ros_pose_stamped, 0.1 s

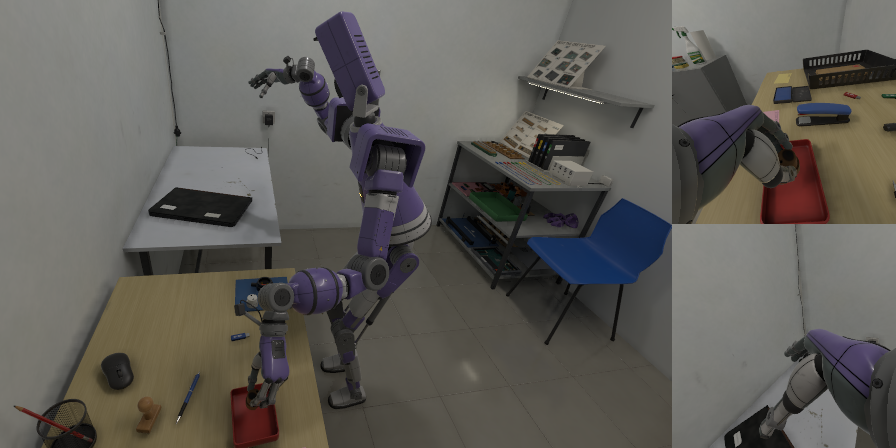R 391 -461 555, 74 8 -67, 31 -92 23, 96, tips 15 -12 123, 21 106 124, 4 106 125, -13 107 122. L 431 585 82, 39 14 -91, 33 -94 0, 24, tips 15 -25 124, 24 -64 126, 6 -64 126, -11 -43 56. Base. Camera 432 1118 847, -23 -84 -50, -97 21 10
right_pose: {position: {x: 0.3908, y: -0.4606, z: 0.5546}, orientation: {x: 0.894, y: 0.192, z: 0.402, w: 0.043}}
right_gripper: {position: 0.0960}
right_thumb: {thumb_x: 0.0149, thumb_y: -0.0120, thumb_z: 0.1231}
right_index: {index_x: 0.0211, index_y: 0.1056, index_z: 0.1242}
right_middle: {middle_x: 0.0039, middle_y: 0.1063, middle_z: 0.1253}
right_ring: {ring_x: -0.0125, ring_y: 0.1067, ring_z: 0.1216}
left_pose: {position: {x: 0.4307, y: 0.5850, z: 0.0818}, orientation: {x: -0.964, y: -0.163, z: -0.208, w: 0.037}}
left_gripper: {position: 0.0240}
left_thumb: {thumb_x: 0.0152, thumb_y: -0.0251, thumb_z: 0.1238}
left_index: {index_x: 0.0238, index_y: -0.0638, index_z: 0.1255}
left_middle: {middle_x: 0.0064, middle_y: -0.0645, middle_z: 0.1256}
left_ring: {ring_x: -0.0107, ring_y: -0.0429, ring_z: 0.0555}
base: {forward: 0.0000, left: 0.0000, turn_left: 0.000}

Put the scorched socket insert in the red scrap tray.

right_pose: {position: {x: 0.3906, y: -0.4603, z: 0.5548}, orientation: {x: 0.894, y: 0.192, z: 0.402, w: 0.043}}
left_pose: {position: {x: 0.4315, y: 0.5839, z: 0.0683}, orientation: {x: -0.964, y: -0.162, z: -0.207, w: 0.037}}
left_gripper: {position: 0.0090}
left_thumb: {thumb_x: 0.0156, thumb_y: -0.0385, thumb_z: 0.1206}
left_index: {index_x: 0.0230, index_y: -0.0584, index_z: 0.1235}
left_middle: {middle_x: 0.0060, middle_y: -0.0558, middle_z: 0.1224}
left_ring: {ring_x: -0.0102, ring_y: -0.0425, ring_z: 0.0558}
base: {forward: 0.0000, left: 0.0001, turn_left: 0.000}
